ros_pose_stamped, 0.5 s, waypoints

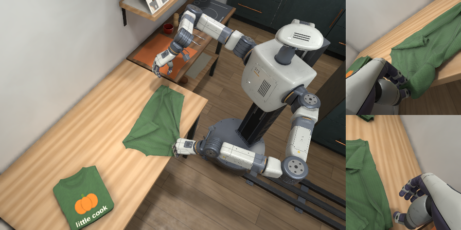R 536 -290 1009, -6 1 -100, 97 -23 -6, 34, tips 15 22 125, 21 72 126, 4 72 125, -12 72 122, -27 74 109. L 630 57 840, 10 -19 -98, -68 70 -21, 0, tips 15 -39 125, 22 -53 126, 4 -52 126, -13 -47 122, -28 -49 109. Base. Camera 981 457 1917, -33 -46 -83, -87 50 7
right_pose: {position: {x: 0.5358, y: -0.2899, z: 1.0094}, orientation: {x: -0.785, y: -0.619, z: 0.022, w: 0.023}}
right_gripper: {position: 0.0342}
right_thumb: {thumb_x: 0.0148, thumb_y: 0.0224, thumb_z: 0.1247}
right_index: {index_x: 0.0212, index_y: 0.0715, index_z: 0.1256}
right_middle: {middle_x: 0.0043, middle_y: 0.0716, middle_z: 0.1251}
right_ring: {ring_x: -0.0123, ring_y: 0.0720, ring_z: 0.1218}
right_little: {little_x: -0.0274, little_y: 0.0741, little_z: 0.1088}
left_pose: {position: {x: 0.6302, y: 0.0574, z: 0.8401}, orientation: {x: -0.369, y: 0.923, z: -0.107, w: 0.012}}
left_gripper: {position: 0.0000}
left_thumb: {thumb_x: 0.0151, thumb_y: -0.0391, thumb_z: 0.1249}
left_index: {index_x: 0.0225, index_y: -0.0530, index_z: 0.1262}
left_middle: {middle_x: 0.0041, middle_y: -0.0521, middle_z: 0.1256}
left_ring: {ring_x: -0.0128, ring_y: -0.0472, ring_z: 0.1218}
left_little: {little_x: -0.0277, little_y: -0.0491, little_z: 0.1094}
base: {forward: 0.0000, left: 0.0000, turn_left: 0.000}

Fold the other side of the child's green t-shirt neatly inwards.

right_pose: {position: {x: 0.4822, y: -0.2813, z: 0.9950}, orientation: {x: -0.811, y: -0.584, z: 0.020, w: 0.028}}
right_gripper: {position: 0.0343}
right_thumb: {thumb_x: 0.0147, thumb_y: 0.0225, thumb_z: 0.1247}
right_index: {index_x: 0.0212, index_y: 0.0717, index_z: 0.1256}
right_middle: {middle_x: 0.0045, middle_y: 0.0721, middle_z: 0.1257}
right_ring: {ring_x: -0.0121, ring_y: 0.0725, ring_z: 0.1218}
right_little: {little_x: -0.0276, little_y: 0.0734, little_z: 0.1090}
left_pose: {position: {x: 0.6303, y: 0.0576, z: 0.8401}, orientation: {x: -0.369, y: 0.923, z: -0.107, w: 0.013}}
left_thumb: {thumb_x: 0.0190, thumb_y: -0.0710, thumb_z: 0.1095}
left_index: {index_x: 0.0193, index_y: -0.0347, index_z: 0.1181}
left_middle: {middle_x: 0.0042, middle_y: -0.0429, middle_z: 0.1207}
left_ring: {ring_x: -0.0128, ring_y: -0.0478, ring_z: 0.1217}
left_little: {little_x: -0.0276, little_y: -0.0498, little_z: 0.1094}
